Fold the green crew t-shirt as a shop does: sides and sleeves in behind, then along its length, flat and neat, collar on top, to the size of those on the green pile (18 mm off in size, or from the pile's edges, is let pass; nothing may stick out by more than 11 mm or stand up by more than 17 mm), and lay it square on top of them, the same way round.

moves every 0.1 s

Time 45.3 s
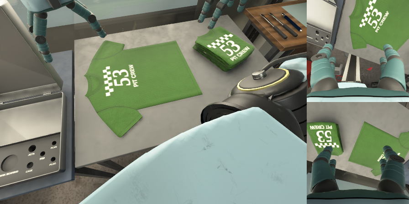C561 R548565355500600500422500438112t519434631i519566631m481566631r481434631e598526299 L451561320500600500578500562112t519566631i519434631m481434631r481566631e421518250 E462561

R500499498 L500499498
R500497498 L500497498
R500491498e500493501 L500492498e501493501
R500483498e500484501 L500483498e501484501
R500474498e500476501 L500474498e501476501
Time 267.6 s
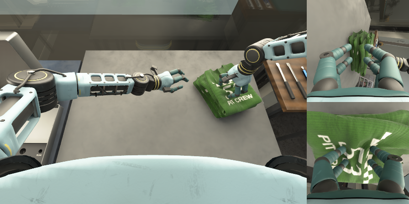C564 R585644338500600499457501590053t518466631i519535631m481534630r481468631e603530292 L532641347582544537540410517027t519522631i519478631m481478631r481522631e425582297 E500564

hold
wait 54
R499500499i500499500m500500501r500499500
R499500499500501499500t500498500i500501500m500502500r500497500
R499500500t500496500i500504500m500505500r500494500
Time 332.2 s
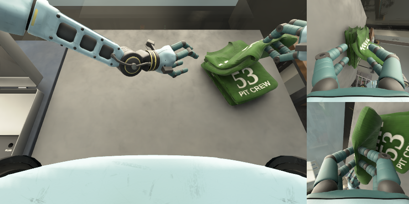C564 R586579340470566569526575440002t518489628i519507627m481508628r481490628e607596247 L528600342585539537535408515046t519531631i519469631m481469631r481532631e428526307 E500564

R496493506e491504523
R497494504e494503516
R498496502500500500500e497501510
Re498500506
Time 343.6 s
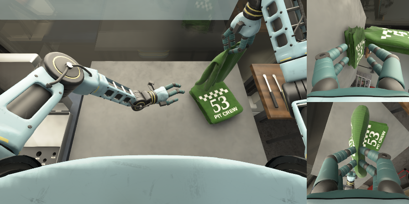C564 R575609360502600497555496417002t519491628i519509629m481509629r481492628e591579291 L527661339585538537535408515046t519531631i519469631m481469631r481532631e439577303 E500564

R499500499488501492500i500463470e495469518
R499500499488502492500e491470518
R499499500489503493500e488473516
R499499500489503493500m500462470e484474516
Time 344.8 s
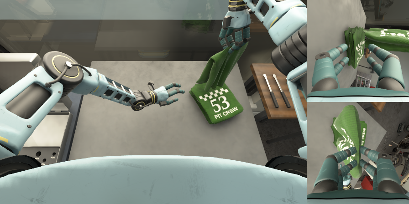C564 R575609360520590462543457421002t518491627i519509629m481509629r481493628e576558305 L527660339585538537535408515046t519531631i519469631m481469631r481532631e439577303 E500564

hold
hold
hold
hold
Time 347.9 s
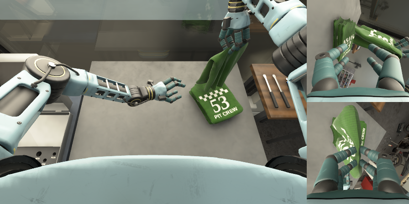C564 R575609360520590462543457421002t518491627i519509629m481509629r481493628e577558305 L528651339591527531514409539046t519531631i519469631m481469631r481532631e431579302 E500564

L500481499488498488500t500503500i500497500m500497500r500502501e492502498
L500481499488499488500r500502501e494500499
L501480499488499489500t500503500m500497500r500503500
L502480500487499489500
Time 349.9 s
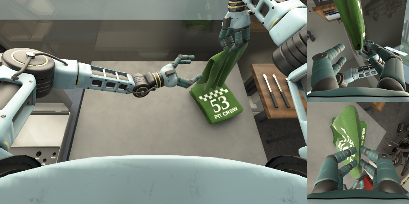C564 R575609360520590462543457421002t518491627i519509629m481509629r481493628e577558305 L537618343594501535466475591061t519539631i519461631m481461631r481538631e426573303 E500564

L512485503488497494500t500501500r500501500
L512486503488497494500
L510488502488497494500t500501500i500499500m500499500r500501500e508498502
L508490501488498494500r500501500e507498502
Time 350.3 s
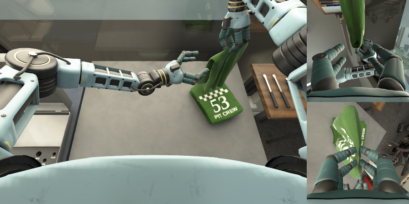C564 R575609360520590462543457421002t518491627i519509629m481509629r481493628e577558305 L541613344592500538462490592063t519540631i519461631m481461631r481539631e427574304 E500564

L505493501489498495500
L503496500492499496500
L501497499495499498500
hold
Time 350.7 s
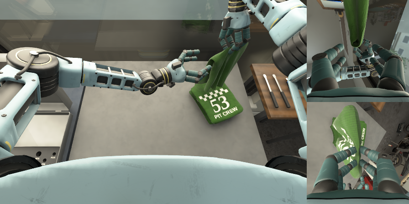C564 R575609360520590462543457421002t518491627i519509629m481509629r481493628e577558305 L543612344592500539461500592063t519540631i519461631m481461631r481539631e428573304 E500564

hold
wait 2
L503499499
L507498500i500501500m500501500r500499500
L512497502t500496500i500507500m500507500r500493500
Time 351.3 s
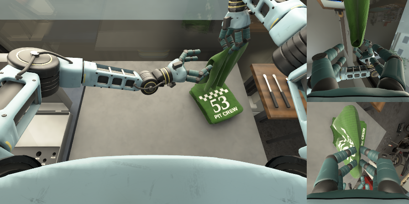C564 R575609360520590462543457421002t518491627i519509629m481509629r481493628e577558305 L544612345592500539461500592063t519540631i519461631m481461631r481539631e429574304 E500564

L514497503t500497500i500502500m500502500r500498500
L516497503t500495499i500507499m500507499r500492499
L518497504t500499500i500501500m500501500r500499500
L519496505t500499500
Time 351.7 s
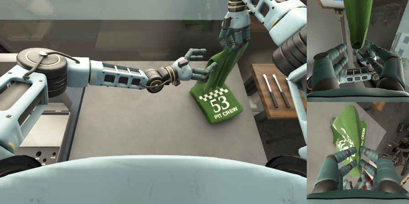C564 R575609360520590462543457421002t518491627i519509629m481509629r481493628e577558305 L549611346592500539461500592053t519535631i519466631m481466631r481533631e434574304 E500564

L518496505t500499500i500501500m500501500r500499500
L517496504t500498500i500501500m500501500r500500501
L515497504t500499500r500499500
L511497503t500495500i500507499m500507499r500493499
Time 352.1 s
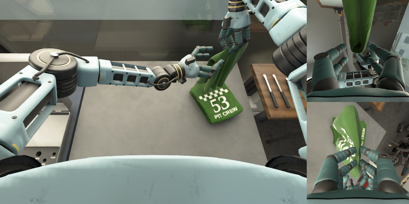C564 R575609360520590462543457421002t518491627i519509629m481509629r481493628e577558305 L555610348592500539461500592052t519534631i519466631m481466631r481534631e440575304 E500564

L508498502t500499500i500501500m500501500r500499500
L504498500t500494499i500509499m500509499r500491499
Lt500501500i500498500m500498500r500502500
Lt500501500
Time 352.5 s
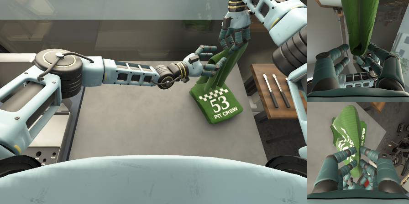C564 R575609360520590462543457421002t518491627i519509629m481509629r481493628e577558305 L557610349592500539461500592042t519530631i519472631m481472631r481528631e442575304 E500564

Lt500499500i500499500m500499500r500502500
Lt500498500
Li500501500
hold
Lt500497500i500503500m500503500r500496500
Lt500496499i500506499m500506499r500494499
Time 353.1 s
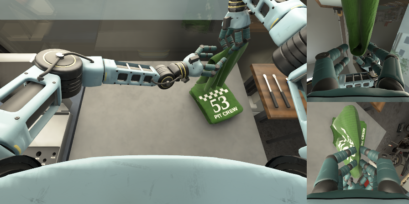C564 R575609360520590462543457421002t518491627i519509629m481509629r481493628e577558305 L557610349592500539461500592041t519528631i519471631m481472631r481529631e442575304 E500564

Lt500498500i500503500m500502500r500497500
Lt500495500i500508499m500508499r500492499
Lt500491498i500514497m500514497r500486497
Lt500490497i500515496m500515496r500485496
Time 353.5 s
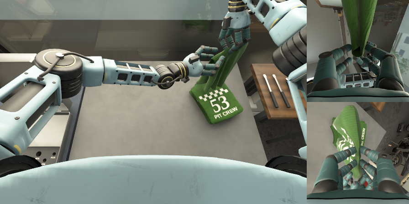C564 R575609360520590462543457421002t518491627i519509629m481509629r481493628e577558305 L557610349592500539461500592022t519521629i519482629m481482629r481518629e442575304 E500564

Lt500492498i500510497m500510497r500490497
Lt500497500i500503500m500503500r500497500
Lt500499501
Lt500500501i500498502m500497502r500503502
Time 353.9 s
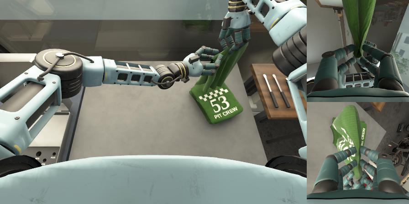C564 R575609360520590462543457421002t518491627i519509629m481509629r481493628e577558305 L557610349592500539461500592014t519517629i519486629m481487628r481513628e442575304 E500564

Lt500498501i500501501m500500501r500500501
Lt500493499i500508498m500507498r500493498
Lt500489496i500516493m500515494r500485494
Lt500488495i500517492m500516493r500484493
Lt500490496m500512495r500488495
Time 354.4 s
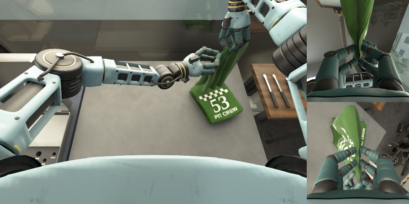C564 R575609360520590462543457421002t518491627i519509629m481509629r481493628e577558305 L557610349592500539461500592005t519512629i519491628m481494626r481506626e442575304 E500564

Li500515494
Lt500490496
Lt500489496i500515493m500511495r500489495
Li500515493m500512495r500488495
Lr500488494
Lt500488495i500516492m500512494
hold
Lm500513493r500487493
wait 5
R498498498 L498497499500500501500
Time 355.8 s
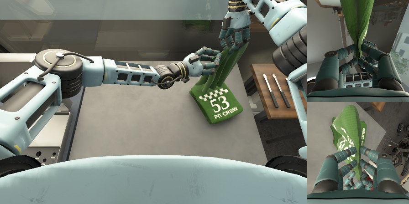C564 R575609360520590462543457421002t518491627i519509629m481509629r481493628e577558305 L557610349592500539461500592004t519511629i519491629m481495628r481506628e442575304 E500564

R498498499 L498495501499500503500
R498498499501501500500 L497493502498499505500
R498499500 L497493503497499506500
R498499500502501500500 L497493503497500506500
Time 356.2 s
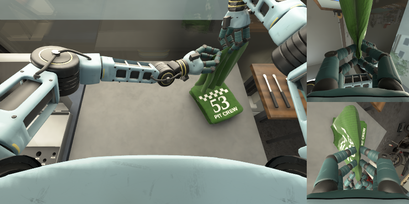C564 R575609360520590462542457420002t518491627i519509629m481509629r481493628e576558305 L557609350591505540460500592004t519511629i519491629m481495628r481506628e441573305 E500564

R498499500 L498494502498500505500
R497499501 L497495503498500505500
R497500501501500500500 L497496503498500505500
R497500502503501501500 L496497504498500504500
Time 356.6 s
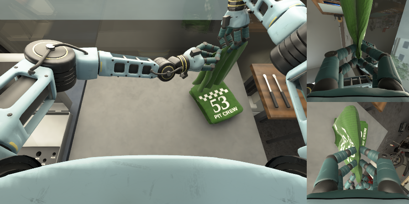C564 R574609361520591463542458420002t518491627i519509629m481509629r481493628e575558305 L556608352591511540460500592004t519511629i519491629m481495628r481506628e440570306 E500564

R497499502504501501500 L495498505499500503500
R497499503505501502500 L495499507499500502500
R496500504505501502500 L495499508e501498500
R495500505505501502500 L495499509500500501500e501499500
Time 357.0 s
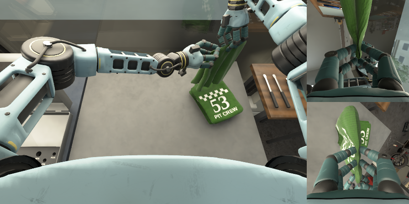C564 R573609363517593467542463417002t518491627i519509629m481509629r481493628e576558305 L555608354591515539460500592004t519512629i519491629m481495628r481506628e440568306 E500564

R495501507505502502500 L494499510500500501500
R494501508505502502500 L493500510
R494500508505501502500 L493500511499500501500
R494500509505501502500 L493500511
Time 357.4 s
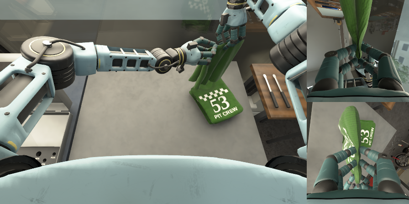C564 R572610367515595472541468415002t518491627i519509629m481509629r481493628e574557305 L554608358591516539460500592004t519511629i519491629m481495628r481506628e440568306 E500564

R494500509505501502500 L493500511499499502500
R494501509505501502500 L493500511
R494501509505501502500 L493500511
R494501508505501502500 L493500510500500501500
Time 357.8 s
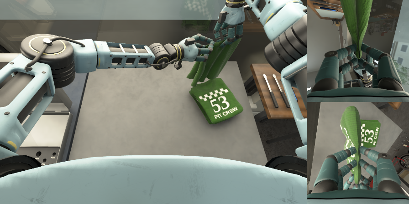C564 R570611371512597477541474413002t518491627i519509629m481509629r481492628e571556306 L552608363590517540460500592004t519512629i519491629m481495628r481506628e441567307 E500564

R494501508505502502500 L494500509
R495501507505502502500 L494500508500500501500
R495500506505501502500 L495500508500500501500
R495500504506501502500 L495500507499500502500
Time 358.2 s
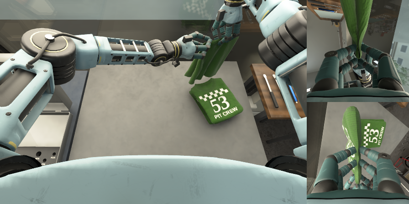C564 R569611374509598481540479411002t518491628i519509629m481509629r481492628e567556307 L550609366590518539460500592004t519512629i519491629m481495628r481506628e443564307 E500564

R496499502506501502500 L496499505
R497500501506501502500 L497499503
R498500499505501503500
L498499500500500501500
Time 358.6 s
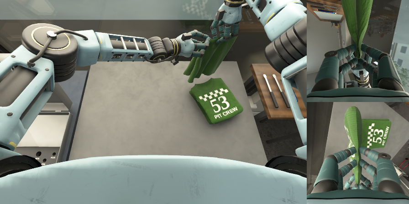C564 R568612376507599487540486409002t518491628i519509629m481509629r481492628e573557306 L550609368590520539460500592004t519512629i519491629m481495628r481506628e444562307 E500564

hold
hold
hold
hold
hold
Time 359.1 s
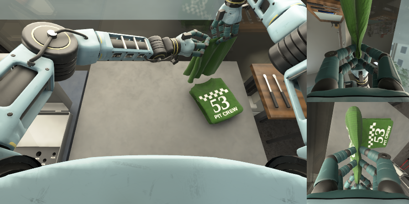C564 R568612376505599489540487409002t518491628i519509629m481509629r481492628e574558305 L549609369590521539460500592004t519512629i519491629m481495628r481506628e444562307 E500564

hold
hold
hold
L498499497
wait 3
R499499501502501501500 L498500502
